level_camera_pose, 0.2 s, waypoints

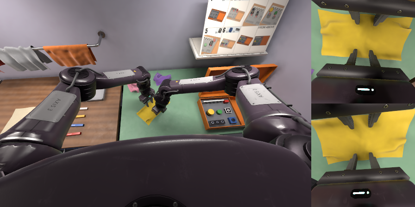R 19 695 306, -9 99 9, 68 0 73, 36. L -45 695 369, 13 99 -12, -68 0 -73, 36. Base. Head -6 62. Camera 710, 0 88 47, 100 0 0
R505674326491599509568500573036 L489674342513599488432500427036 B500500500 E500500

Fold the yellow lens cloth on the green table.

R505675326491599508568500573026 L489675342513599488432500427026
